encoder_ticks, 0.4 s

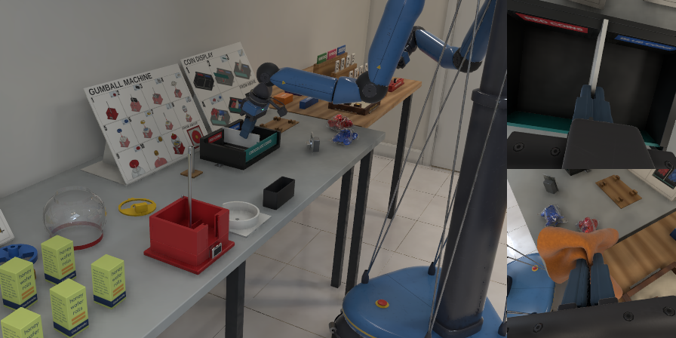R joints 10 19 82 54 -106 84, 537 -122 972, -3 79 -61, 99 12 10, 7. L joints 44 6 91 4 -78 -13, 430 529 853, 29 17 -94, 51 -86 0, 4. Torso joints 752. Base. Camera -1175 1435 1508, 79 -47 -39, -49 -87 4
2165,2264,2977,2662,837,3003,7,2548,2120,3083,2098,1159,1898,4,752,0,0,2048

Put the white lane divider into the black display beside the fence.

2165,2265,2976,2662,837,3001,4,2548,2120,3058,2099,1185,1896,0,752,0,0,2048
